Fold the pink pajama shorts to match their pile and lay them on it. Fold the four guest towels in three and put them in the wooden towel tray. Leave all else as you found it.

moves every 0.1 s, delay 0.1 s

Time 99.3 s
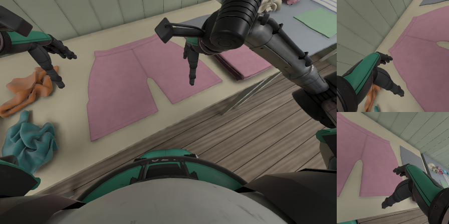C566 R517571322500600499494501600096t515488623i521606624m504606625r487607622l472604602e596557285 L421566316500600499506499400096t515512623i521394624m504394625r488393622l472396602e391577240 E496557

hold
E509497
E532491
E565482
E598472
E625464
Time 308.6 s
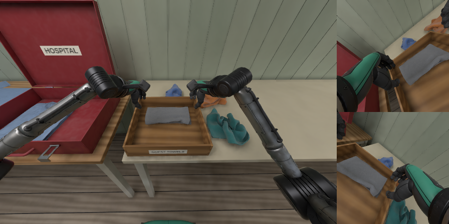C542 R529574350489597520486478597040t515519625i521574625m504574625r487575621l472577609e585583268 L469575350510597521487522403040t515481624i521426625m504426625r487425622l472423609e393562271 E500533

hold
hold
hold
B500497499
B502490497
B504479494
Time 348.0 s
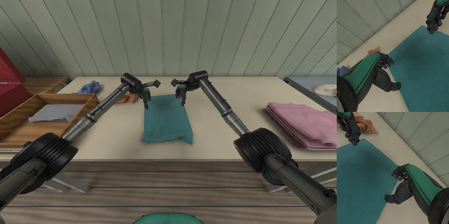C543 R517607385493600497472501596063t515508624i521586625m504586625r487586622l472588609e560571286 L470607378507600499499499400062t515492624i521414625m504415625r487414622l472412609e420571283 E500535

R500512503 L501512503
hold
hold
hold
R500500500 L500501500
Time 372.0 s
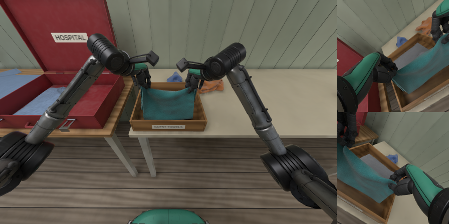C545 R522569349491599514488485598000t519544623i524559627m505556626r488549622l472551609e579579275 L476566350509599514485515402000t517451621i524441626m503443626r487450622l472448609e407567279 E500536

R499512483495499499500e506504494 L500513483495500501500
R499513488495499499500 L500514488496500501500
R500514492496500500500 L500515492496500501500
R500515496496500500500 L500516496495500501500
R500516500495500499500 L500517500495500501500
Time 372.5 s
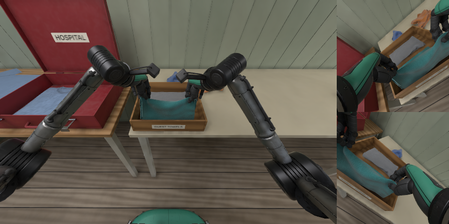C545 R522576341492599507487492599000t519544623i524559627m505556626r488549622l472551609e581582271 L476573342508599507485508401000t517451621i524441626m503443626r487450622l472448609e405570276 E500536

R500517505495500499500 L500519505495500500500
R499518508495500499500 L500520508495500500500
R499517510495500500500 L500519511495500501500
R500514512495500500500 L500516513495500501500
R501512513494500499500 L500514515495500501500
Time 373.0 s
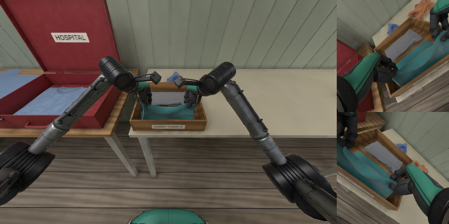C545 R522585343493600498487501599000t519544623i524559627m505556626r488549622l472551609e580583271 L476583344507600497485498401000t517451621i524441626m503443626r487450622l472448609e407572276 E500536

R500512514494500499500 L501514516494500501500t503474484
R499512515494500499500 L500514517494500501500
R500511516495500499500 L500513517495500500500
R500511516495500499500 L500512518495499500500
R500511516495500499500 L500512517495500501500
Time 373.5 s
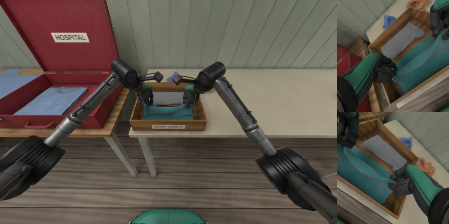C545 R522592351494599487487512598000t519544623i524559627m505556626r488549622l472551609e576580275 L476590352505599487485487402000t517451621i524441626m503443626r487450622l472448609e412572280 E500536

R500511516495500499500 L500512517495500501500
R500511516495500500500 L500512518495500501500
R500511516495500500500 L501513518495500501500
R499511515495500499500 L500513517496500501500
R499512515495500499500 L500513516495500501500
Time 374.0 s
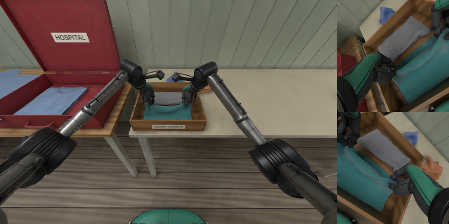C545 R522598359495597477487522597000t518544623i524559627m505556626r488549622l472551609e570577280 L476597361503597476485477404000t517451621i524441626m503443626r487450622l472448609e420569285 E500536

R499512515495500499500 L500513516495500501500
R500512515495500499500 L500514516495499501500
R500513514496500499500 L500514516495499501500
R500510510496500499500 L501511513497500500500
R500506507 L501507508498500500500
